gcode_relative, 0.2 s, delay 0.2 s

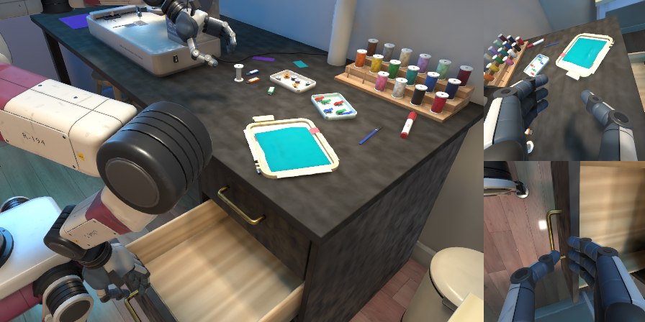R 278 -354 196, 25 -1 -97, 97 -3 25, 12, tips 0 -15 145, 23 14 147, 0 14 147, -23 14 146. L 753 -115 538, 28 -78 -57, -92 -5 -38, 52, tips 0 36 145, 23 -34 147, 0 -34 147, -23 -34 146. Camera 158 -850 889, 54 59 -61, 74 -67 0

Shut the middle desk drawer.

T1 G91 G1 X5.6 Y-0.5 Z-24.8 A-0.2 B-2.3 C-0.1 S12.5
T2 G91 G1 X-0.2 Y-0.5 Z0.0 A0.0 B0.0 C0.0 S52.9
